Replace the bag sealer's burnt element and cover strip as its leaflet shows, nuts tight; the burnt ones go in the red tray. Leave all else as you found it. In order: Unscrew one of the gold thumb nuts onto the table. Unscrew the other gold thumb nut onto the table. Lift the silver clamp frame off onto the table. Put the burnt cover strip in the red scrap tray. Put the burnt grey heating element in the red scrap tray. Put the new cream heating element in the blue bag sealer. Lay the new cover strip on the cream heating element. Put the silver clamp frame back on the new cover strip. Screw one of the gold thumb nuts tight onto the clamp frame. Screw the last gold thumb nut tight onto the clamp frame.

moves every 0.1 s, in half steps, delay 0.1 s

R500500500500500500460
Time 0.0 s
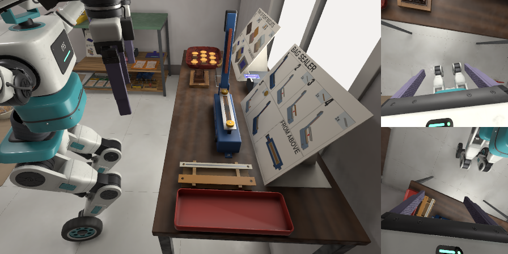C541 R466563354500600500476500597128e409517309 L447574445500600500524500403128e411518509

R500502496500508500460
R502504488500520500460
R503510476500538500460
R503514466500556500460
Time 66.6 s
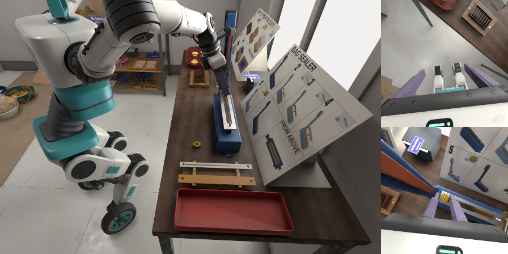C541 R541601422539592508522500402033e478519354 L450574496500600500567500425128e388518537

R498500502500418502500
R498498502500404500500
R498498502500400500500
R498500502500400500500e528586487
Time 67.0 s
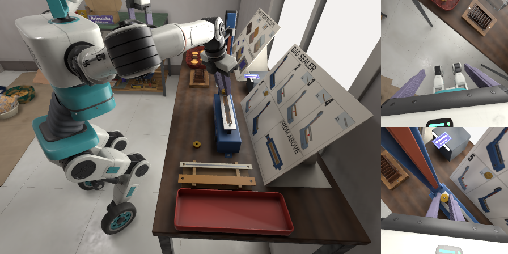C541 R541601422528592527569500427025e479534343 L450574496500600500567500425128e387518537

R498500502500402498500
R498500500500402498500
R498500498500400498500
R498500498500400498500
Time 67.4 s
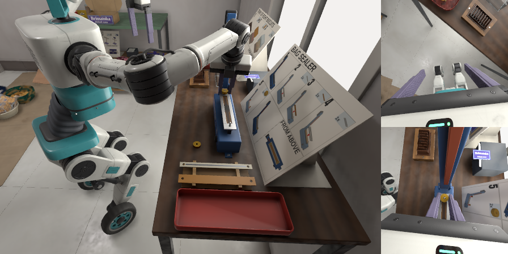C541 R540601423502592539600501494025e485545344 L450574496500600500567500425128e387518537

R500500498498396498500
R500500498498390496500
R500500498498386496500
R502500498500390496500
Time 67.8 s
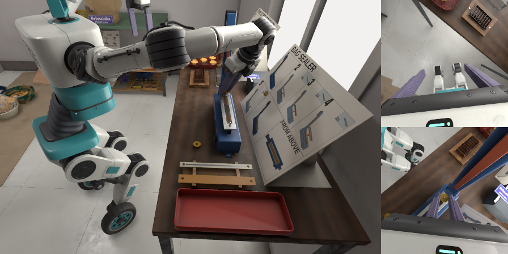C541 R539601423472592529574501567025e495536362 L450574496500600500567500425128e387518537

R502500498500426496500
R502500500500470498500
hold
hold
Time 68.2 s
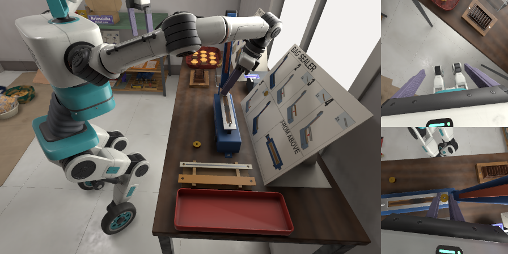C541 R539601422461592510528501596025e500535378 L450574496500600500566500425128e388518536

R502500500502502498510
R504500500502504498508
R504500502500508498500
R502500502500520498500
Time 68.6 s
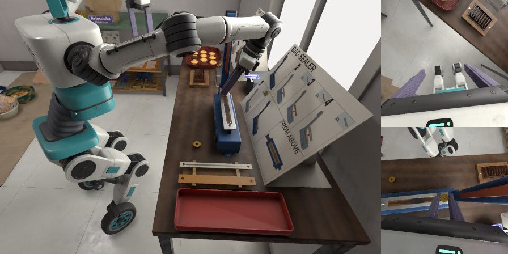C541 R539601422462592511528500596025e500535377 L450574496500600500566500425128e388518537

R502500500500558498500
R506500502500596498500
R504500502500612500500
R502502502500610500500e452532396
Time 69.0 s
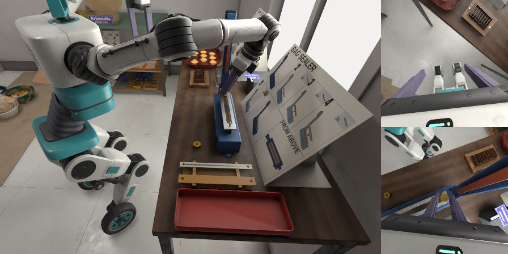C541 R540600422470592525564500577033e496535366 L450574496500600500567500425128e388518537

R500502502500606500500
R502500502502602500500
R502500502502600500500
R502498502500598502500e471518463
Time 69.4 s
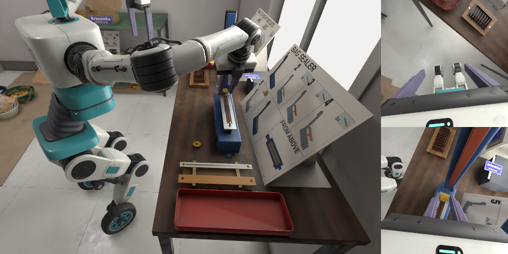C541 R540601422498592539600500506033e486543346 L450574496500600500566500425128e388518537

R502498500500598502500e469462485
R502498498500600500500
R502498496500602500500
R502498496500600502500
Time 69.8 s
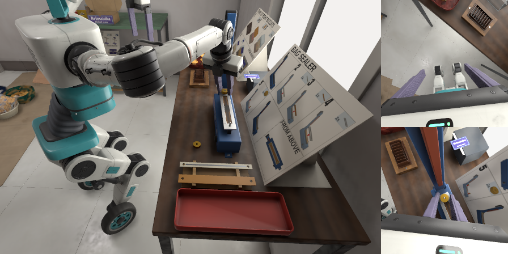C541 R541601423525592530577499437033e480538342 L450574496500600500567500425128e388518537

R500498500502598500500
R500500502502570500500
R500500502502530500500
hold
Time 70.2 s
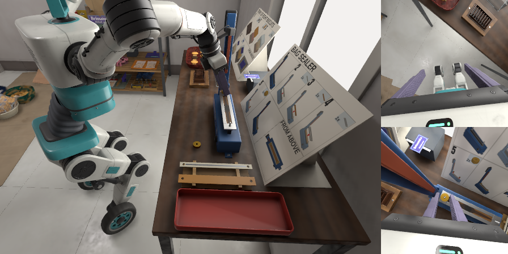C541 R540601422538592508522499402033e478520354 L449574496500600500566500425128e388518536

hold
R502500500500498500483
R502500500500496500500
R502500500502492500500
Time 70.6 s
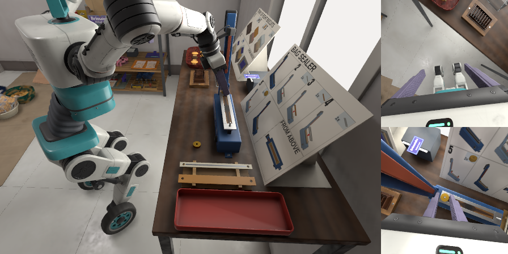C541 R541601422539592507519499402033e478519354 L450574496500600500566500425128e388518537

R502500502502482500500
R500500502500450500500
R500500502500418500500
R498500502500402500500
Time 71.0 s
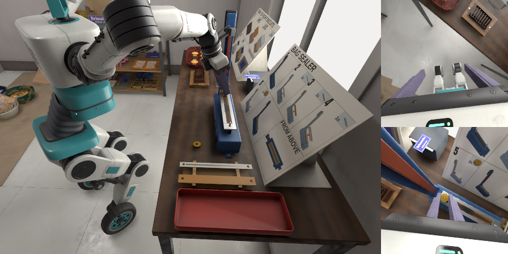C541 R541601422535592518546500411024e478530345 L450574496500600500567500425128e387518537

R498500502500400500500e519594467
R498500502500400500490
R498500502500402500500
R498500500500402500500
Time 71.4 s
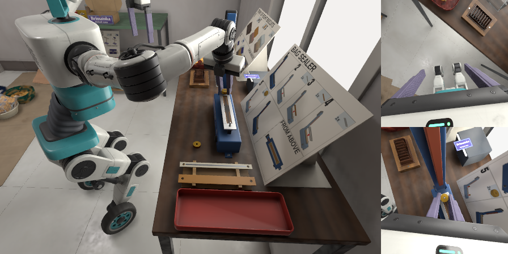C541 R540601423516592535591500458024e482545341 L450574496500600500566500425128e387518537

R498500500500402498500
R498500498500400498500
R500500498500396498500
R500500498498390498500
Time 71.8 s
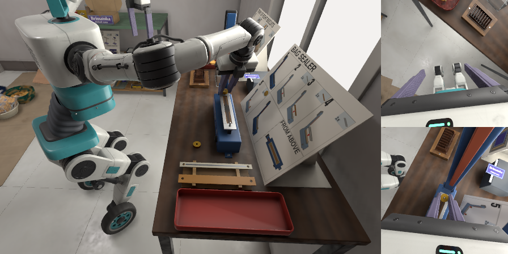C541 R540600423487592537595501531024e489540351 L450574496500600500567500425128e388518537

R500500498498386496500
R500500498500390496500
R502500498500426498500
R502500500500470498500
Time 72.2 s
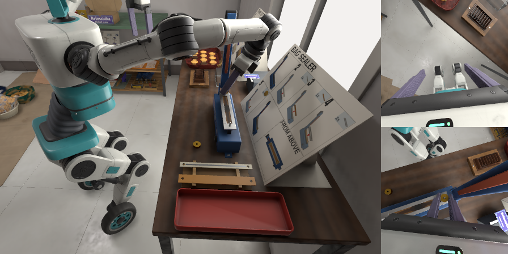C541 R539600422463592515540501592024e499535374 L450574496500600500566500425128e388518537

hold
hold
R502500500502502498510
R502500500502504498509
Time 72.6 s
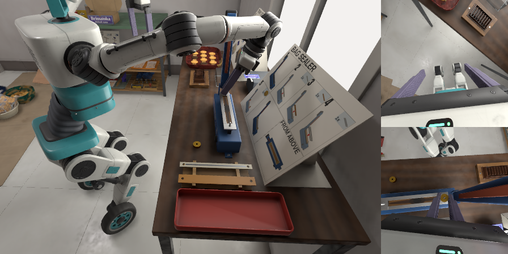C541 R539600422462592510528501596024e500535378 L450574496500600500566500425128e388518537

R502500502500508498500
R502500502500520498500
R504502502500558498500
R504502502500596498500
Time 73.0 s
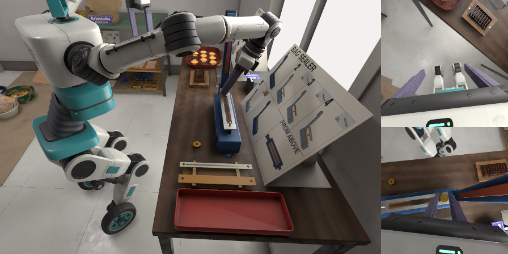C541 R539600422463592513535501594032e499534376 L450574496500600500566500425128e388518537

R504500502502610500500e456522391
R502500500502610500500
R502500502500606500500
R500500502500602502500
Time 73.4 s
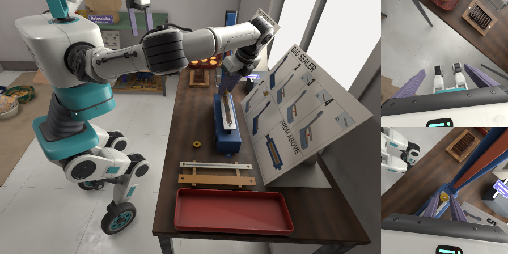C541 R540601422484592535590500544033e491538354 L450574496500600500567500425128e388518537

R502500500500600502500
R502500502500598500500
R502498502500600500500e471476481
R502498498502600500500
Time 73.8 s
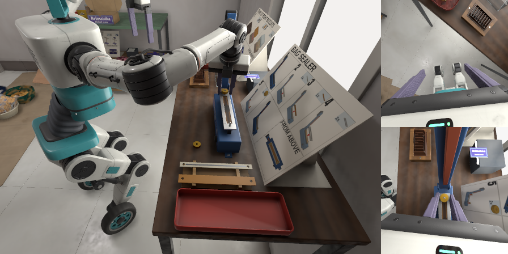C541 R540601423512592537595500470033e483546342 L450574496500600500567500425128e388518537

R502498496500600500500
R502498498500600500500
R502500498502598500500
R500500500502570500500
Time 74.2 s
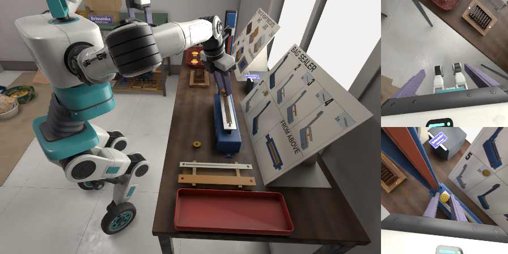C541 R541601422534592518548499412033e479529346 L450574496500600500566500425128e388518536

R500500502502530500500
hold
hold
R502500500500498502483
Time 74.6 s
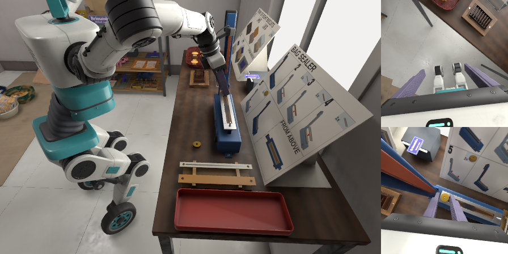C541 R541601422539592507519500402033e479521354 L450574496500600500566500425128e388518536

R502500500500496502500
R500500500500492500500
R500500502502482500500
R500500502502450500500
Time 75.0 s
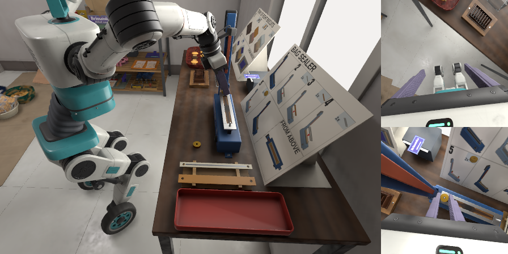C541 R541601422538592508522500402025e479522353 L450574496500600500566500425128e388518537

R500500502500418500500
R498500502500402500500
R498498502500400500500e517596467
R498500502500402500500
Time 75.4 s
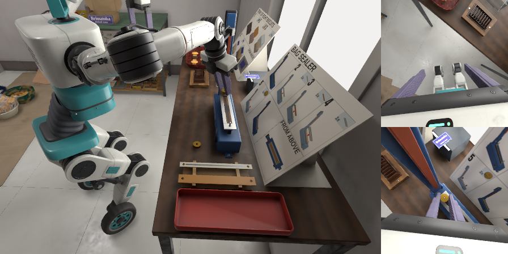C541 R541601422528592527569500427025e479537342 L450574496500600500567500425128e387518537

R498500502500402498500
R498500500502400498500
R498500500500400500500
R498500500500402498500
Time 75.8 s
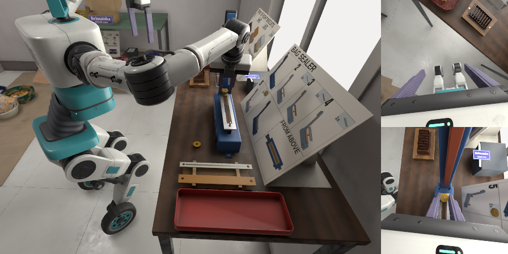C541 R540600423502592539600501494025e485546344 L450574496500600500567500425128e387518537

R498500498498396498500
R500500498498390496500
R500500498500386496500
R500500498500390498500
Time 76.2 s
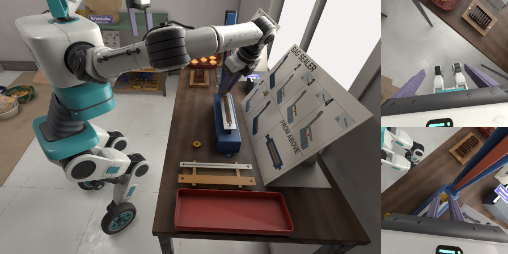C541 R539600422473592529574501567025e494536362 L450574496500600500567500425128e388518537

R502500500500426498500
R502500500502470498500
hold
hold
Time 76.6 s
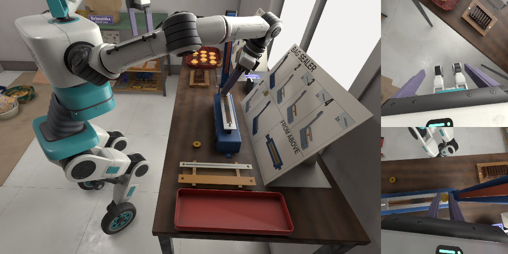C541 R539600422461592510527501596025e500535378 L450574496500600500566500425128e388518537

R502500500500502498510
R502500500500504498508
R502500502502510498500
R502500502502522498500
R502500502500558498500
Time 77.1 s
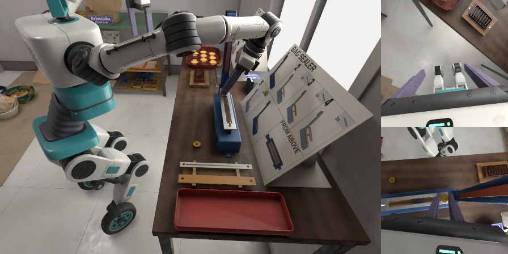C541 R539600422462592512530500595025e500535377 L450574496500600500566500425128e388518537

R504500502500594498500
R506500502500610498500e456520393
R502502500500612500500
R502500502502606500500
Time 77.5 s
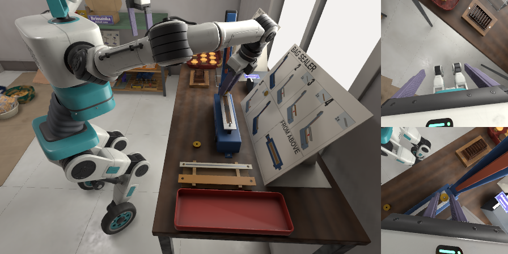C541 R540600422477593530579500561033e493536360 L450574496500600500567500425128e388518537

R502500502502602500500
R502502502500600502500
R502500502500598502500
R502498500500600500500e471476481
